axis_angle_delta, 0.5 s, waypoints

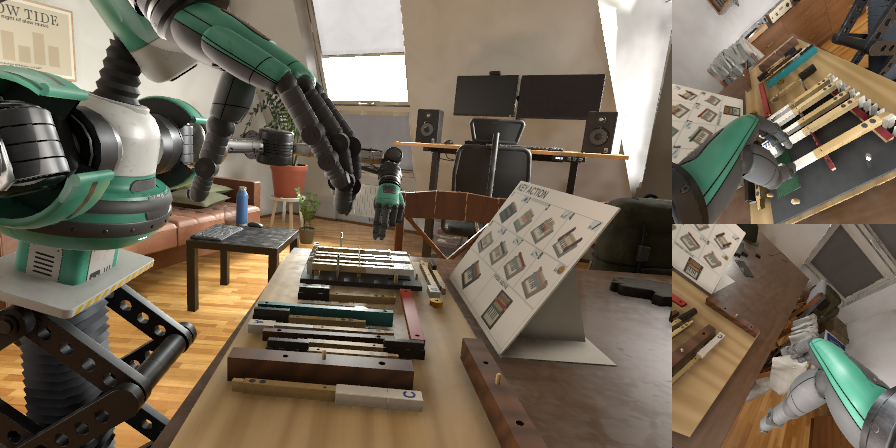R 418 -384 304, 1 0 -100, 100 -1 1, 96, tips 15 -12 123, 21 106 124, 4 106 125, -13 107 122, -28 104 102. L 555 418 100, -6 -5 -100, 0 100 -5, 20, tips 15 -29 124, 24 -65 126, 6 -64 125, -10 -40 66, -21 -39 60. Base. Camera 486 -734 352, -4 98 -20, 100 5 5

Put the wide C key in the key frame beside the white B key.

right position: -0.1 -0.1 -0.1; rotation: -0.24 0.86 0.45 0.9; thumb: 0.0 0.0 0.0
left position: 0.0 0.0 1.8; rotation: 0.17 -0.62 0.77 0.8; gripper: 2.1; thumb: 0.0 0.0 0.0; index: 0.0 0.0 0.0; middle: 0.0 0.0 0.0; ring: 0.0 0.0 0.0; little: 0.0 0.0 0.0
base: 0.0 0.0 -0.1
